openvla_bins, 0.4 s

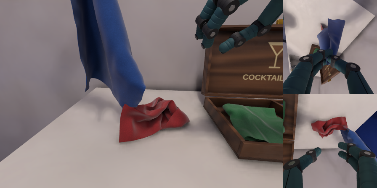R 126 -89 223, -46 55 70, -87 -10 -49, 39, tips 0 -29 146, 12 27 147, -12 27 147. L -112 -251 201, 37 79 49, -26 -41 87, 0, tips 0 -1 144, 12 -1 145, -12 -6 148. Base. Head 6 22. Camera 215, 0 -93 -37

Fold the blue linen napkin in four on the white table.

128 128 128 128 128 128 78 128 128 128 128 128 128 128 128 128 128 128 128 129 129 128 0 128 128 128 128 128 128 128 128 128 128 128 128 128 128
